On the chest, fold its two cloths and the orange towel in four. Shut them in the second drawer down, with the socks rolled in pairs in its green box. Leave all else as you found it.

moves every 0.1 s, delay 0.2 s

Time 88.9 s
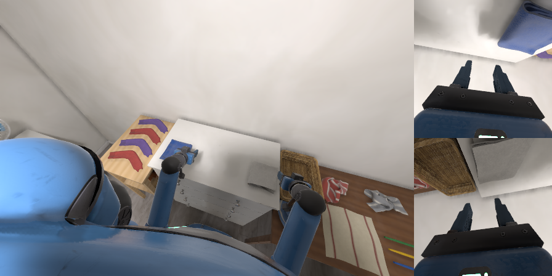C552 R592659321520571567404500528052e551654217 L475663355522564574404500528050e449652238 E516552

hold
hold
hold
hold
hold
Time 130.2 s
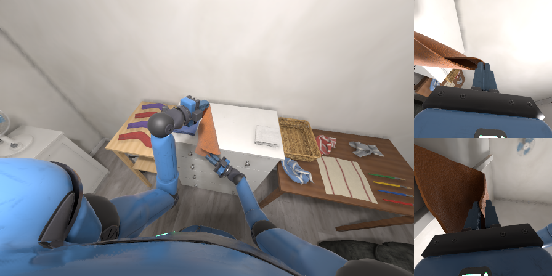C552 R501679359421476556442500418016e554651259 L500589367557526578515403521003e459647290 E511552

hold
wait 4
R500500500 L500500500500500500500
R499502499 L499503500498498498500
R499504499500500499500 L498506499495496497500
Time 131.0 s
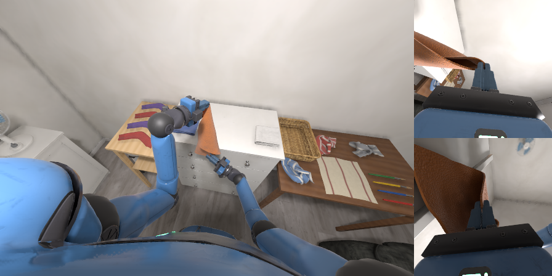C552 R501679360421476556442500418007e554651258 L500589367557526578515403521003e459647290 E511552

R499506498499501498500 L498509499492494495500
R500508498498501498500 L498512499489492494500
R500509497499501498500 L497514499488491494500
R500508498499501498500 L497514499488490493500
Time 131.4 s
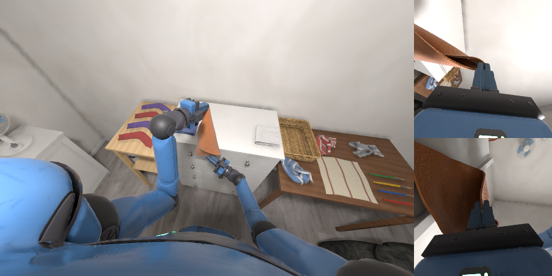C552 R501681359421478557442500419007e554651258 L500593367553530579507405531003e460648288 E511552

R499508498498501498500 L497513500488490493500
R499508497 L497513500488491493500
R499508497499500498500 L498513499488491493500
R499508498499501497500 L498512499488491493500
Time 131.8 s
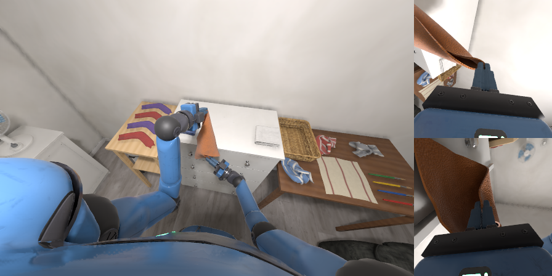C552 R500685358421482559441500420007e554652257 L498599367545540580492412548003e461648287 E511552

R500508498499501498500 L497511499489491493500
R500508497498501498500 L497511498489491492500
R499508497498501497500 L498511499490490491500
R499508497498502497500 L498510499492489491500
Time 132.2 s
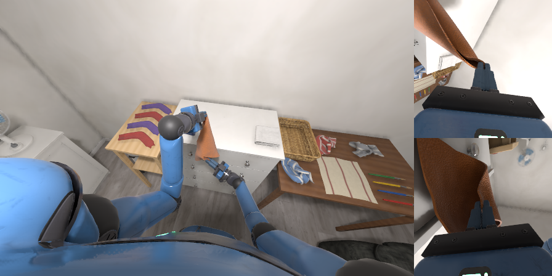C552 R500689357421485560440500420007e554652257 L497605366539549578475424560003e462648287 E511552

R500508497498502498500 L498510499492489491500
R500508497498502498500 L498510499492490490500
R500507497498502497500 L498510499492490490500
R500507497498501497500 L498510499492489491500
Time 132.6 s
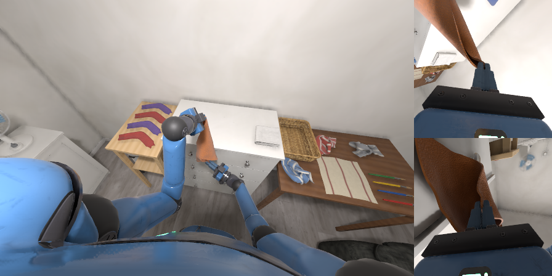C552 R500692356422490562438500422007e554652255 L496609366533554577455437563003e463648286 E511552

R500508497498501498500 L498509499492489491500
R500508498498502498500 L498509499492489490500
R500508497498502497500 L498509500492489490500
R500507497498502497500 L498509499492490491500
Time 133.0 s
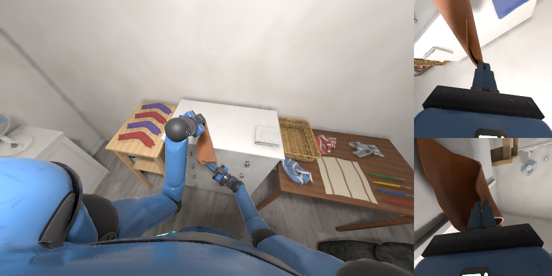C552 R500696355423495564436500423007e554653252 L495614366529559576436453561003e463649285 E511552

R500506497498502498500 L498508499493490491500
R500507497498502498500 L499508499493489490500
R500507497498502497500 L499508499492489490500
R501506497498502497500 L498508499492489491500
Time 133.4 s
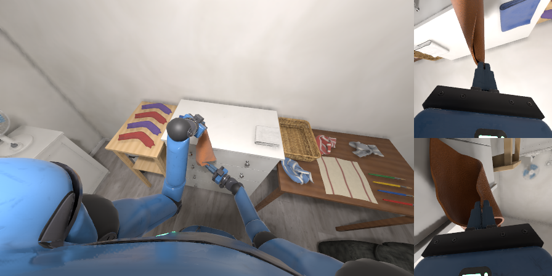C552 R500700353425501566434500425007e554653249 L495618365526564573419473552003e463649284 E511552

R501505497498501498500 L498507499492489490500
R500505497498501498500 L499507499492490490500
R500505497498502497500 L499507499493489491500
R500505497498502497500 L498506499494488491500
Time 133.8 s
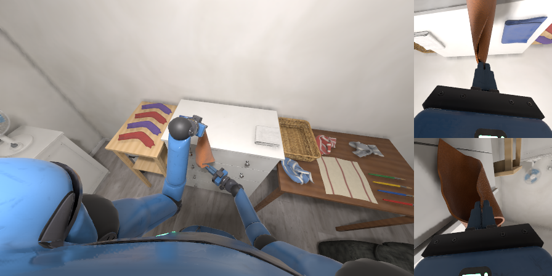C552 R500702352426505567432500426007e554654248 L494622365524568569410489542003e463649284 E511552

R500505497498501498500 L498506499495487491500
R500505497498501498500 L499506499496487491500
R500504497497501498500 L499506499496488491500
R500504497497501498500 L498506499495488491500
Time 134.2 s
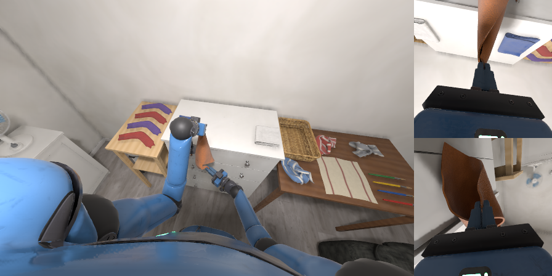C552 R500704351428510569431500428007e554654245 L493625365521571567403506524003e463649284 E511552

R500505497498501497500 L498506499495487490500
R500504497498502497500 L499505500495487491500
R500503497498502498500 L499505500495487491500
R501504497498501498500 L499505499495488491500
